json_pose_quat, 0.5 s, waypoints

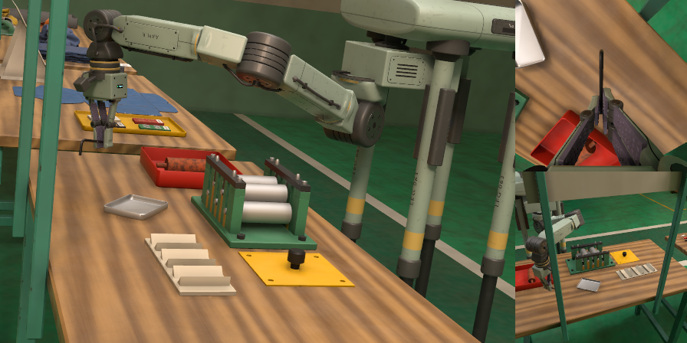R 781 -82 93, -8 6 -100, 58 -81 -9, 3. Base. Camera 1198 1727 474, -39 -90 -22, -92 37 13
{"arm": {"position": [0.781, -0.082, 0.093], "rotation": [0.039, -0.951, -0.306, 0.030], "gripper": 0.003}, "base": [0.000, 0.000, 0.000]}

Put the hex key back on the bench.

{"arm": {"position": [0.813, -0.107, 0.077], "rotation": [0.047, -0.814, -0.579, 0.028], "gripper": 0.000}}
